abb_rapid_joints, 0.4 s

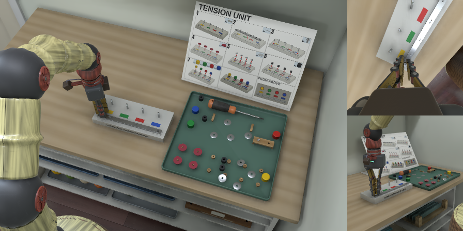R joints -32 11 31 95 1 42 72, 488 285 54, 0 1 -100, -66 -75 0, 8. Torso joints 141. Camera 35 -401 1153, 44 35 -83, 60 -80 -3
MoveAbsJ [-31.6,10.9,31.3,95.1,0.8,42.5,72.2], vmax, fine, tool0;
g_MoveTo 7.6;
Set_torso [141.1];

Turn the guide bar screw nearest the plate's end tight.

MoveAbsJ [-31.7,10.5,31.5,95.6,0.6,42.0,105.6], vmax, fine, tool0;
g_MoveTo 14.8;
